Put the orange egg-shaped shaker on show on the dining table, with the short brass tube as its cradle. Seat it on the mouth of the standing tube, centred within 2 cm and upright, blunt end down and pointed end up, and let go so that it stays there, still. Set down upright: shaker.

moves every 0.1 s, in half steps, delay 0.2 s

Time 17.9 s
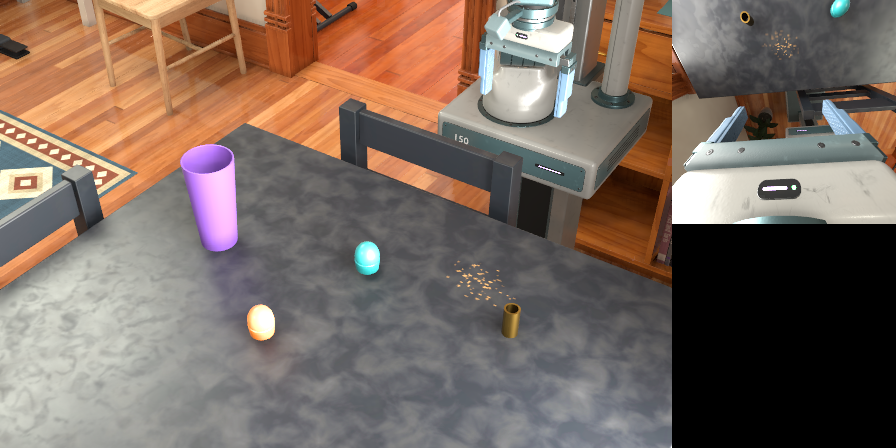C539 R560674539500600501418500557110e576614626

hold
R481506492497500503500
R451516481492500507500
R425526471488502510500
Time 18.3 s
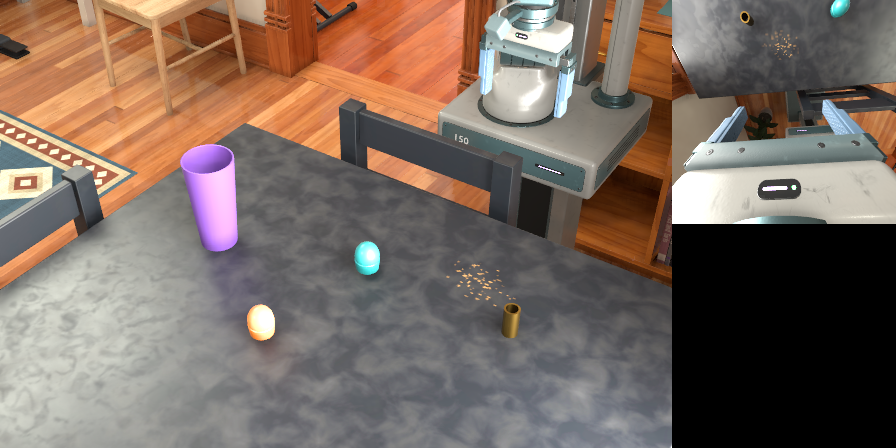C539 R559674539499600500418499557110e576614626

R407534465483502511500
R402538464481500512500
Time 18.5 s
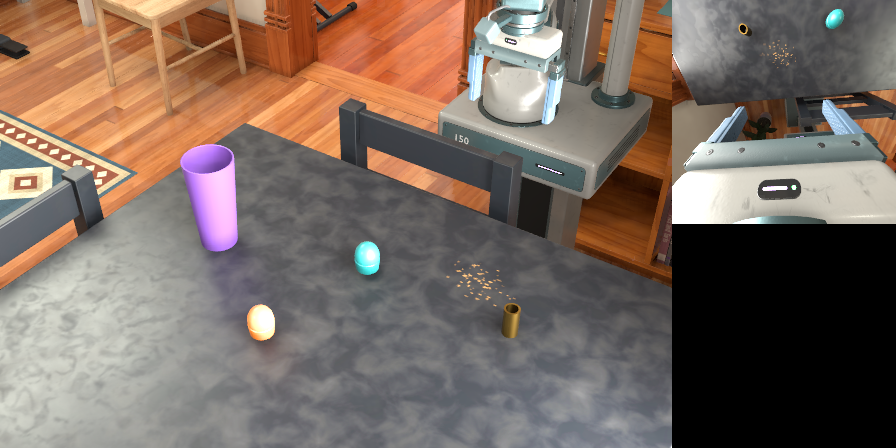C539 R551677536496600496418499558110e575615624

R400540463483500513500
R400542463482502515500
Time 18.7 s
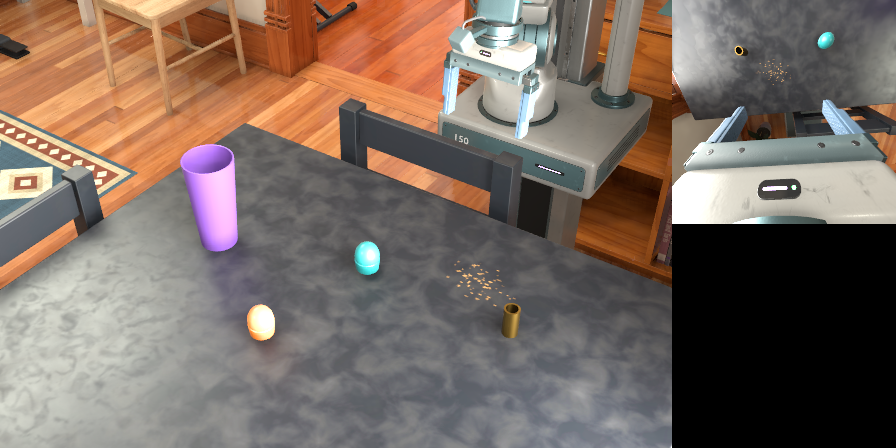C539 R541681532492599489418500558110e572616622

R400544463480502514500
R401544466480500514500
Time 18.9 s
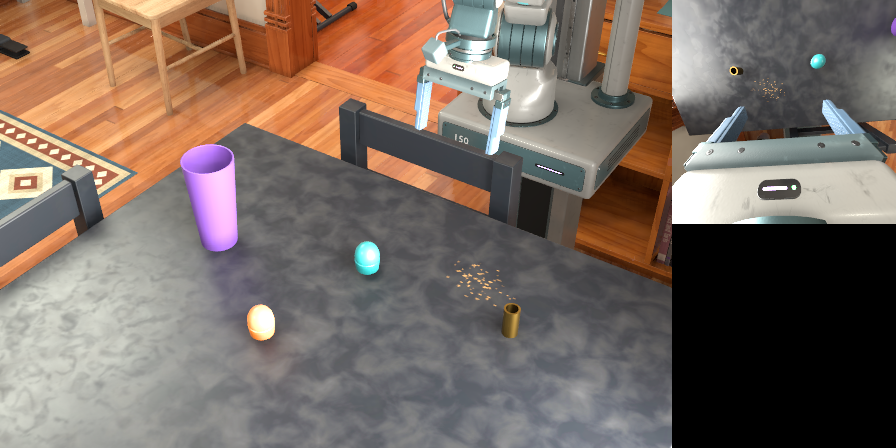C539 R530686528487598483419499558110e570617619

R401546466481500512500
R403548464483500513500
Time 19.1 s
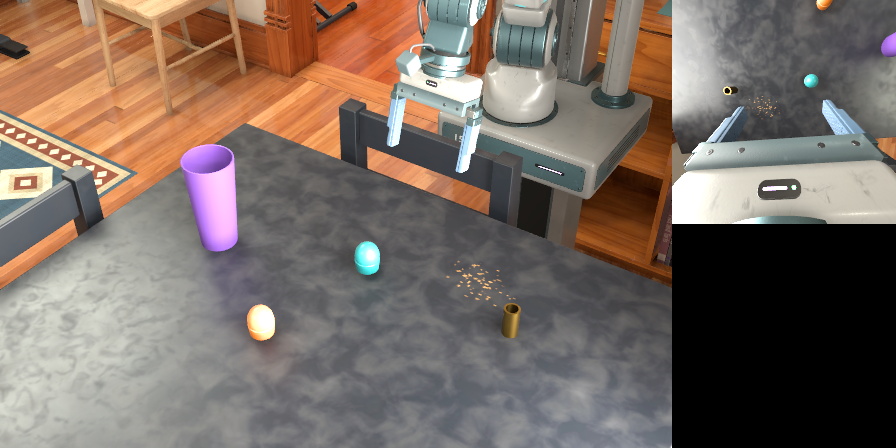C539 R519691524482595476419499558110e567619617

R403548464482502515500
R405550465480502514500
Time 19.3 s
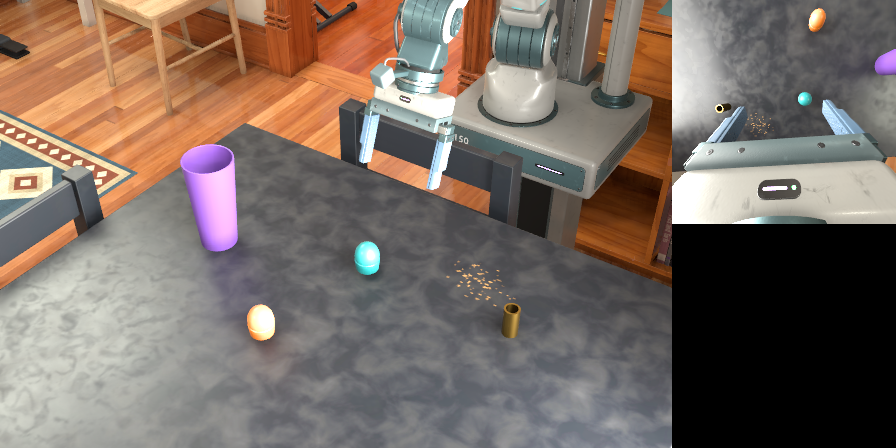C539 R509696520478593470419500558110e563621613

R407552465480500514462
R407554465480500514500
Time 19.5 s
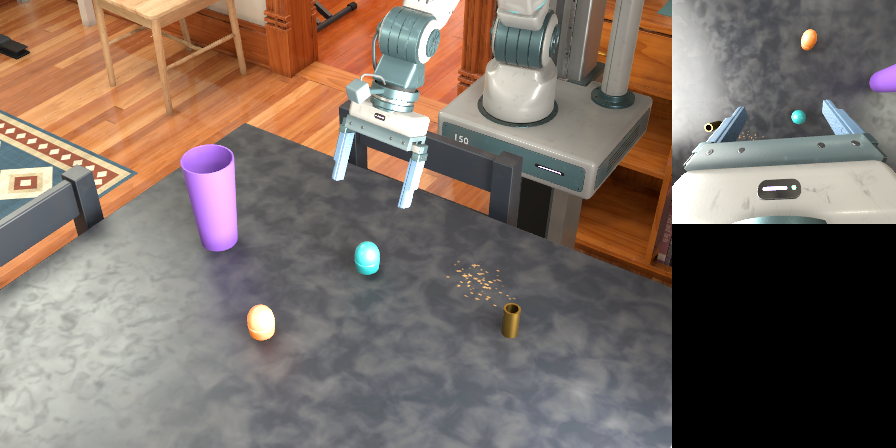C539 R499701516473590464419499559110e559624610

R410556464481500512500
R414558462483500513500
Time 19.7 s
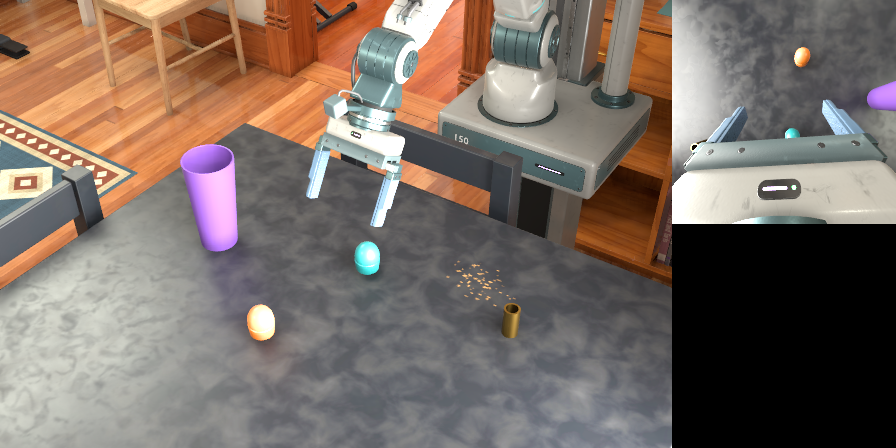C539 R489707513469585458419500559081e554628606

R418562461483502513500
R431562462486502509500
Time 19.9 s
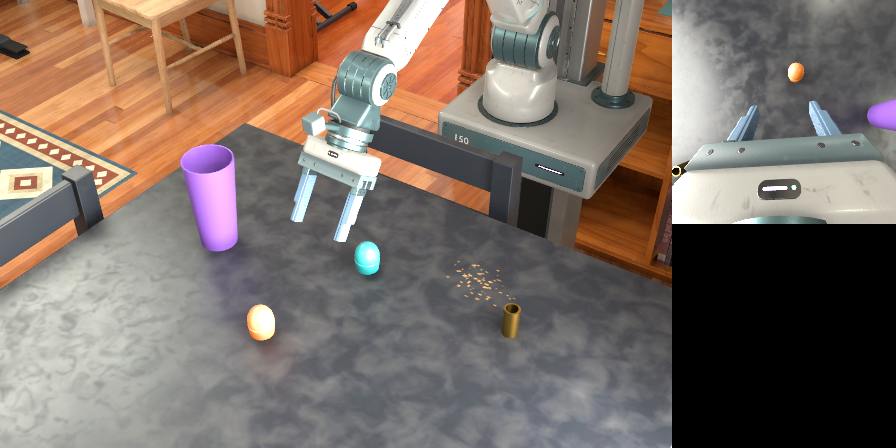C539 R479713509465581453419500559072e548633603

R448556468493500505500
R466544476
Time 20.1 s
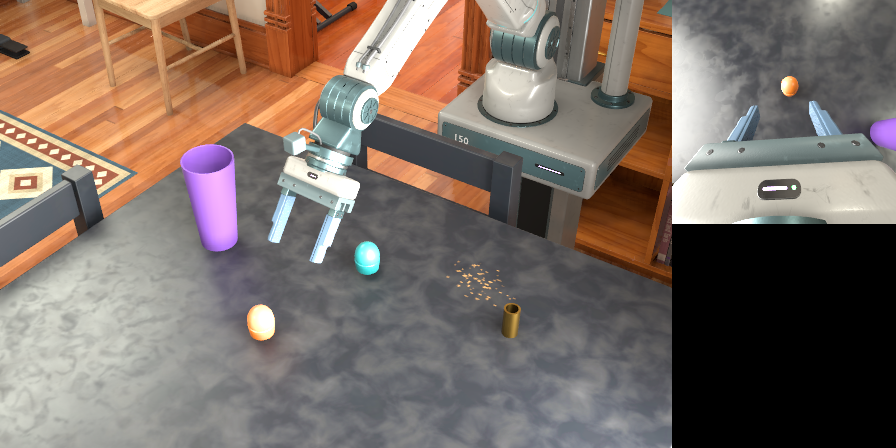C539 R471720505462578449420500560072e542639599

R481532484
R492520490
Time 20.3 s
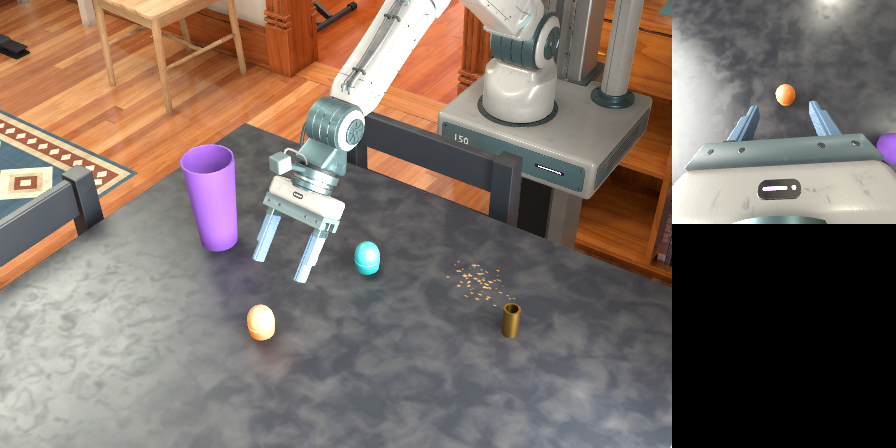C539 R467725502462577449420500560072e539643596

hold
hold
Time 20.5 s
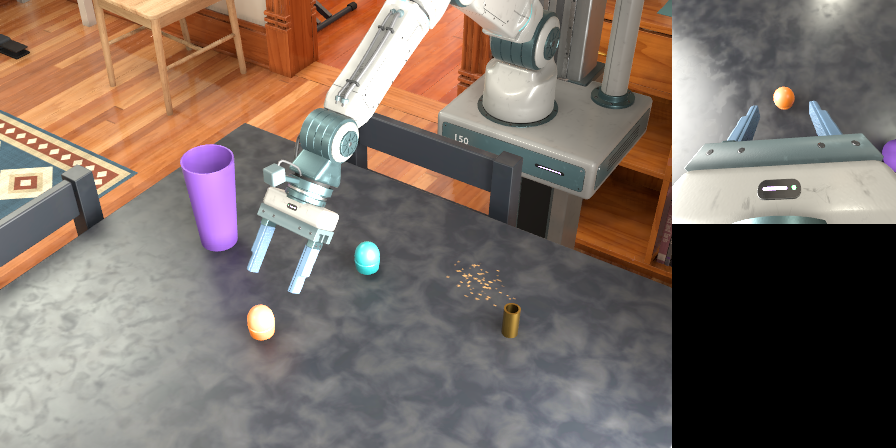C539 R466728501462577449420500560072e538646595

hold
hold
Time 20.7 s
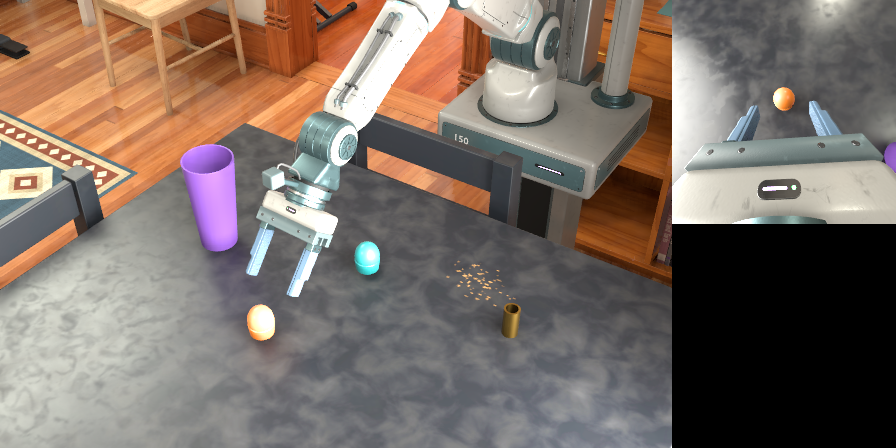C539 R466728501462577449420500560072e537646595

R495516493
R489534485
R484548478
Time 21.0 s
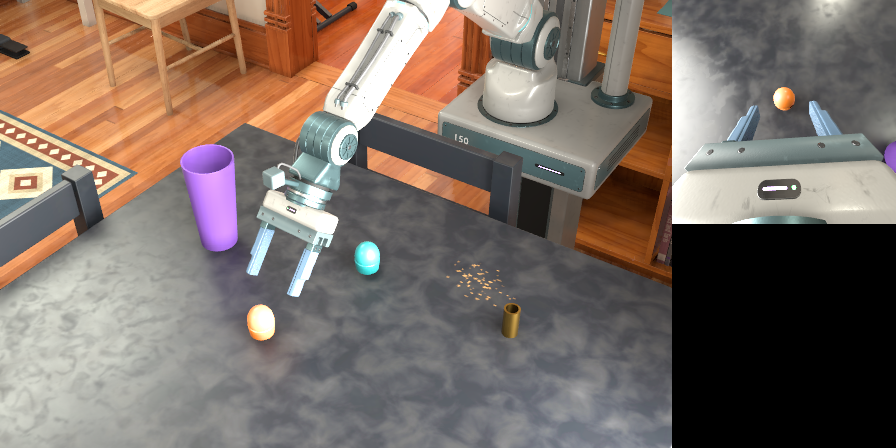C539 R466729500462577449420500560072e537647594

R484550478
R486544480
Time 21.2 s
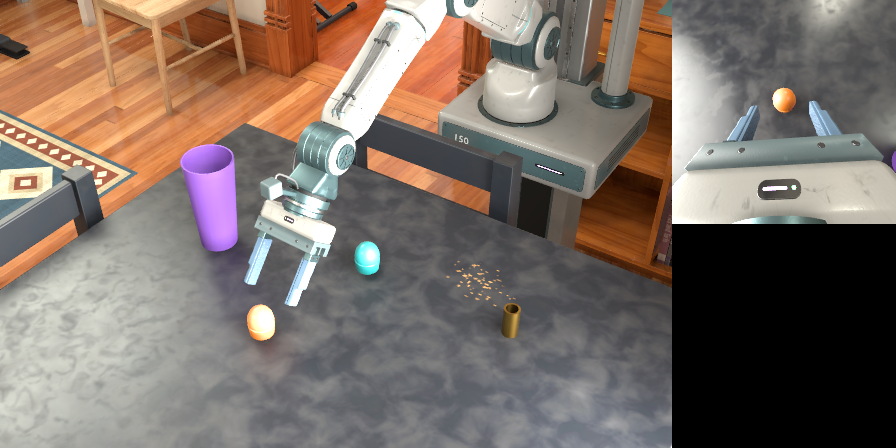C539 R464734498462577449420500560072e535651592

R486538480
R489528485
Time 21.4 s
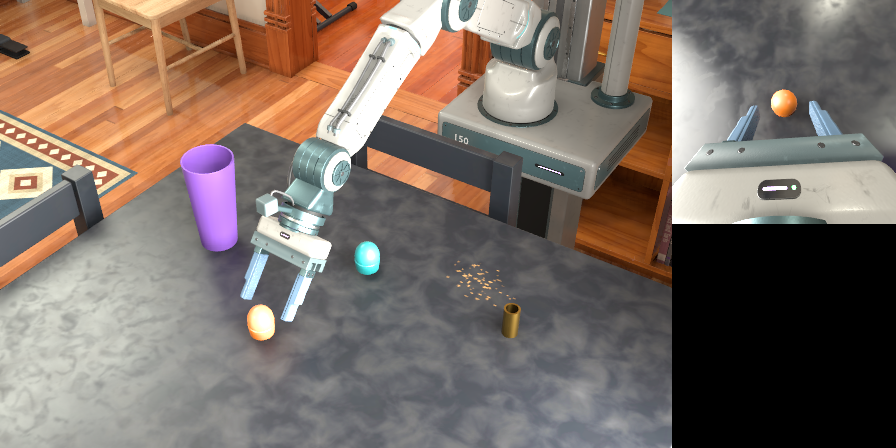C539 R463739496462577449420500560072e534656589

R492520490
hold
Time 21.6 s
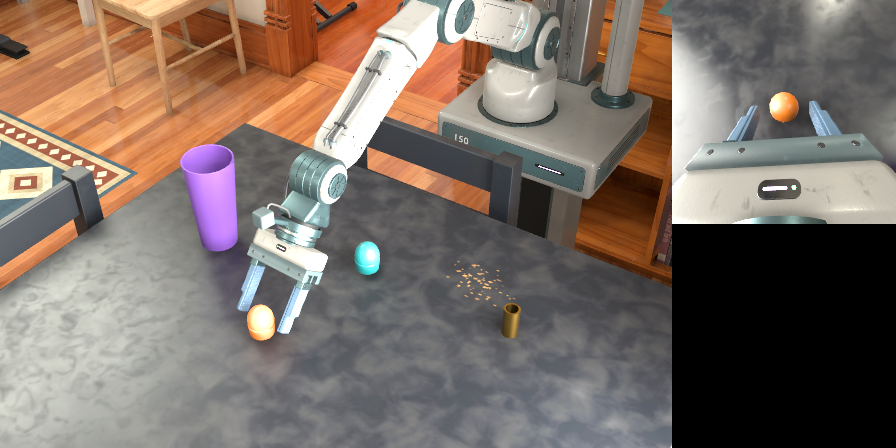C539 R461743494462577449420500560072e532659587

hold
hold
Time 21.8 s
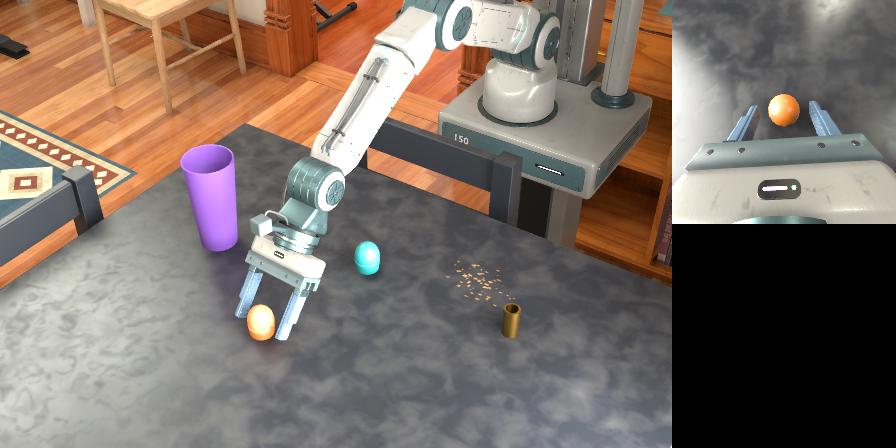C539 R461744493462577449420500560072e532661587

R500500500500500500466
hold
hold
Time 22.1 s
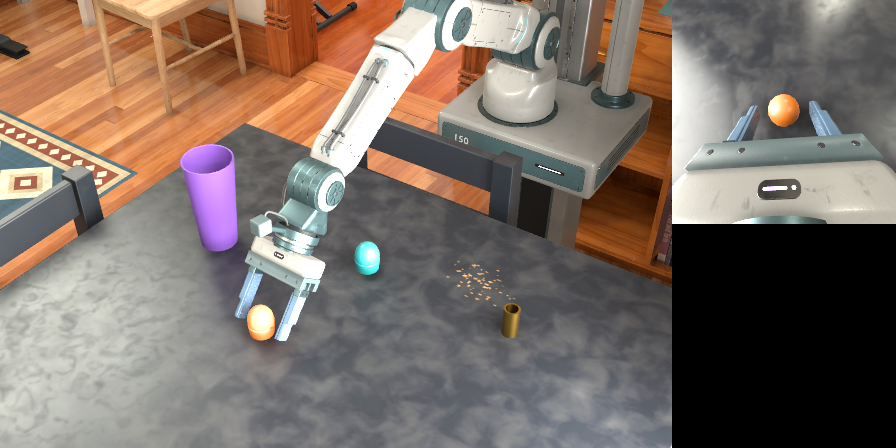C539 R461744493462577449420500560072e532660587

hold
R510492500
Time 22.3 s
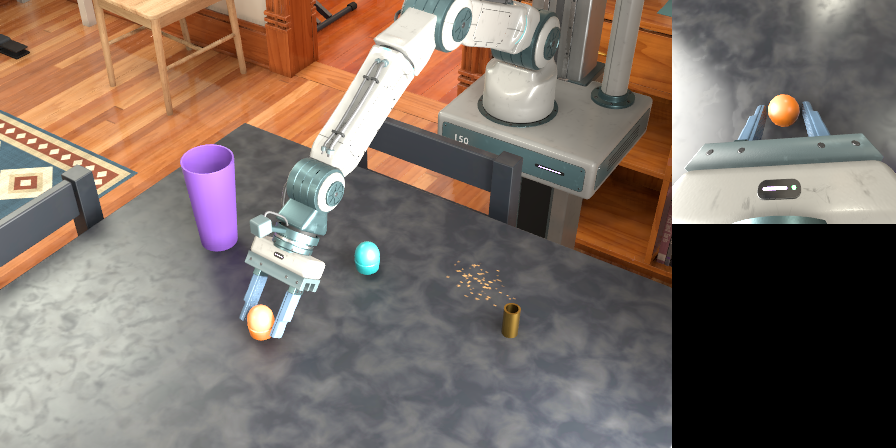C539 R461744493462577449420500560041e532661587

R529476500500500500496
R549462499
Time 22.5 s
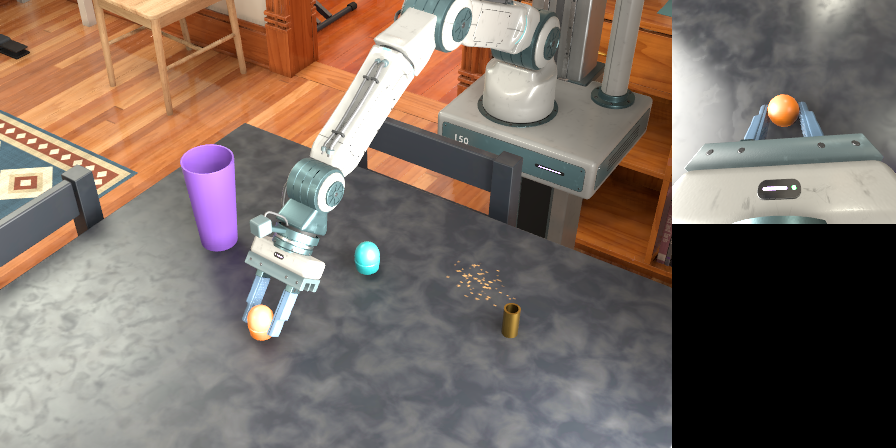C539 R461744493462577449420500560041e532660587

R567454501
R584456500
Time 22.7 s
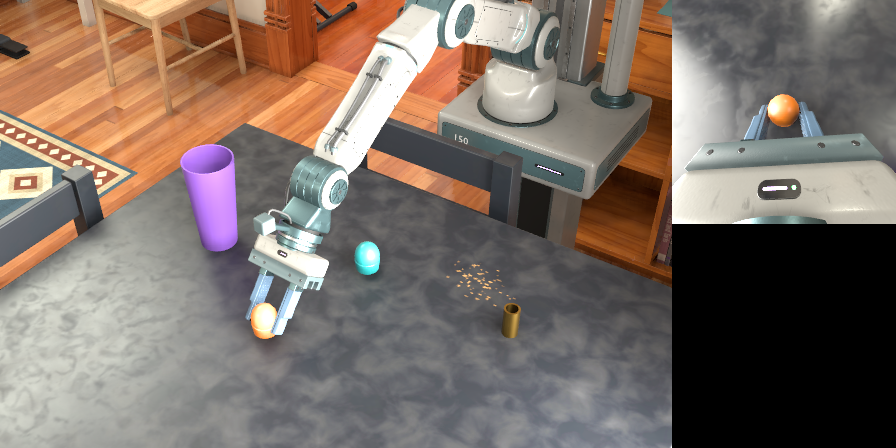C539 R465741493462577448420500560041e536655587

R598460501500500500500
R604466501
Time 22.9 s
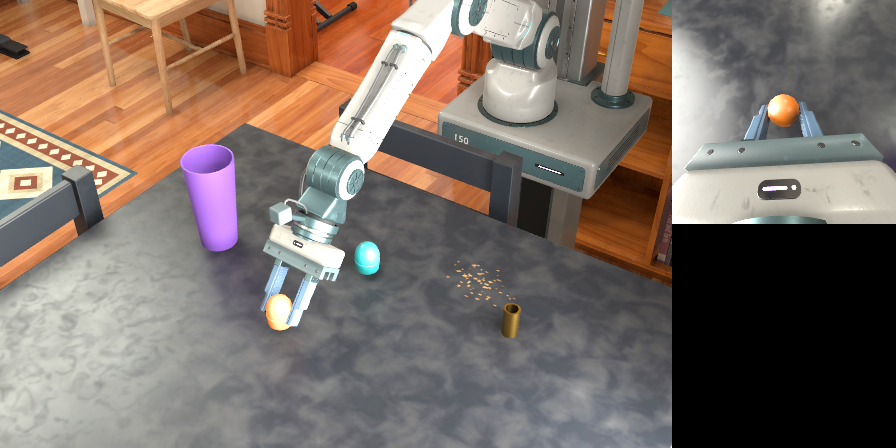C539 R473736493462577448420500560041e543649588

R607472499
R607478499
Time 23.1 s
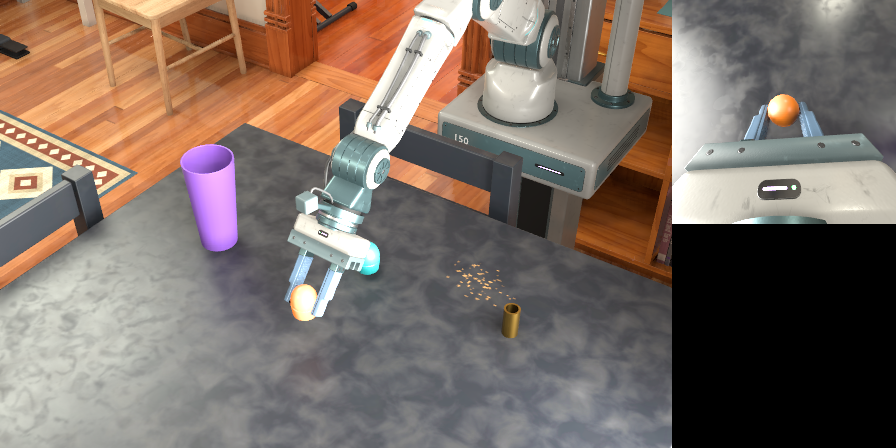C539 R484732493462576448420500560041e552643589

R609482500
R611486500
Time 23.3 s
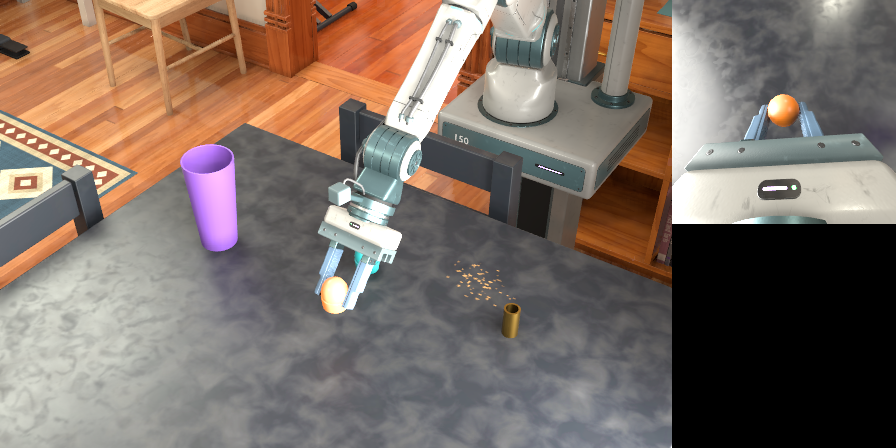C539 R495729493462577448420500559041e561639589

R611490500
R611492498
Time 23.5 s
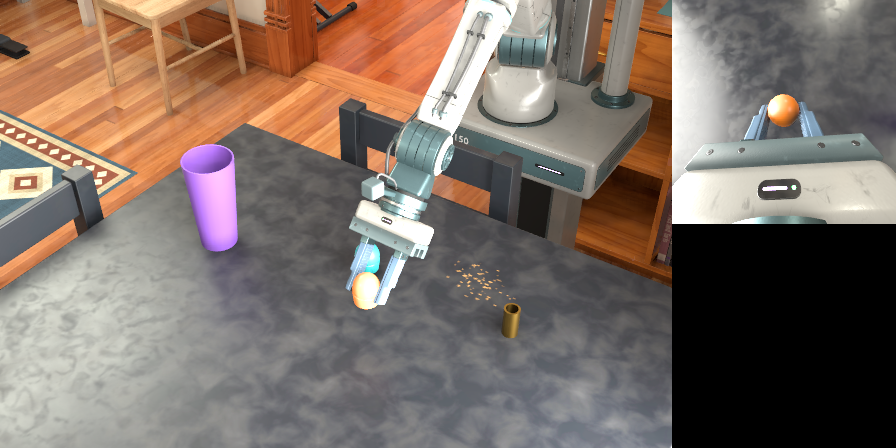C539 R507727493462577448420500559041e570636590

R611496500
R609498500
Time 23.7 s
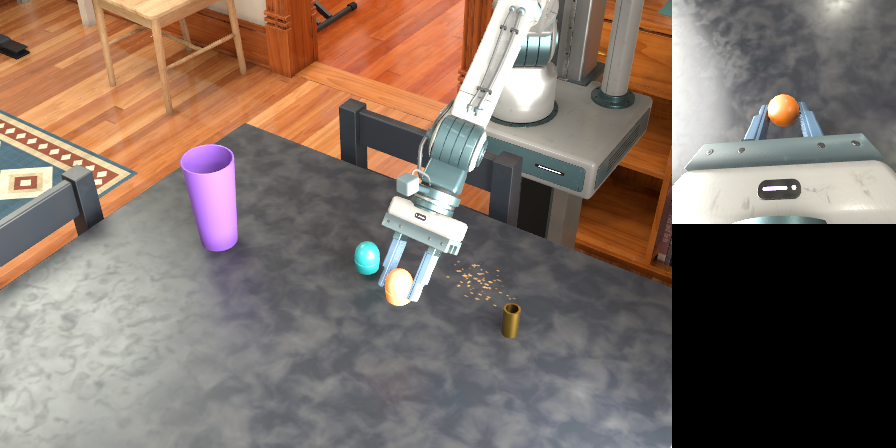C539 R519726493462577448420500559041e580635591

R607500499
R598502499
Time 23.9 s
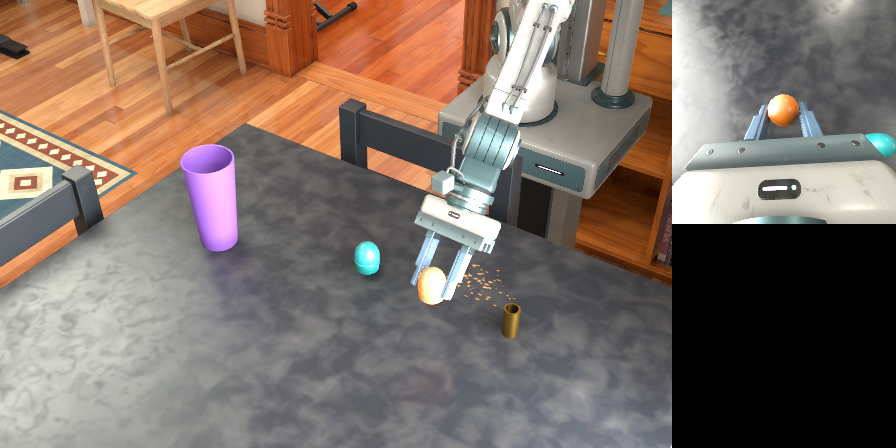C539 R531726494462577448420500560041e589634592

R584504500
R566508500
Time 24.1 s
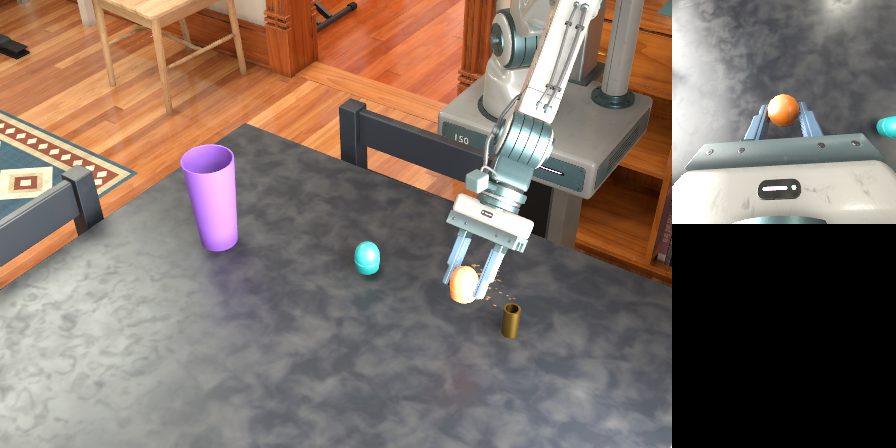C539 R543726493462577448420500560041e598635593

R547512500
R531512499
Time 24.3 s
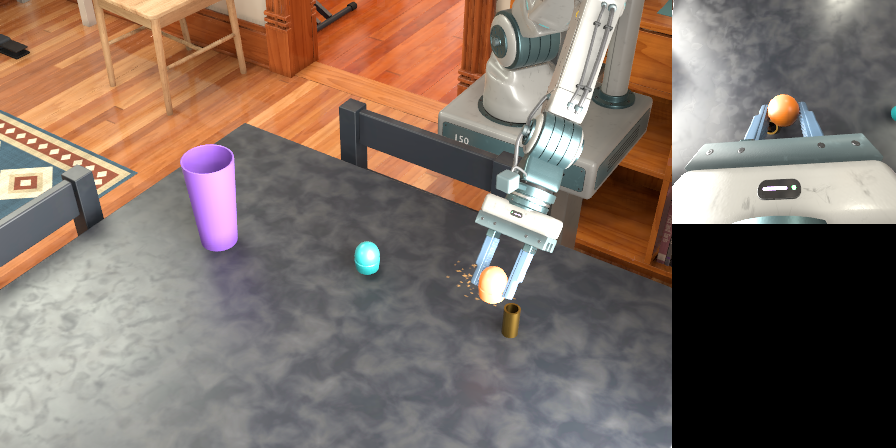C539 R551726493461577448420500560041e603635594

R515512499
R502508500
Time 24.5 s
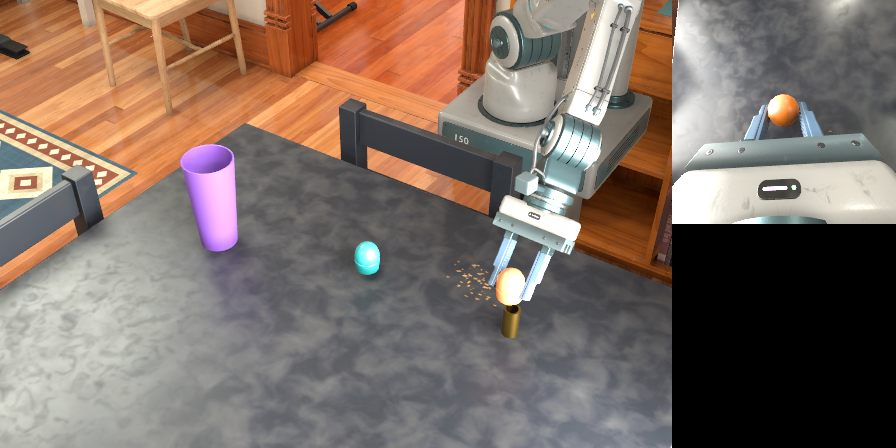C539 R556728493461577449420499560041e606636594

hold
hold
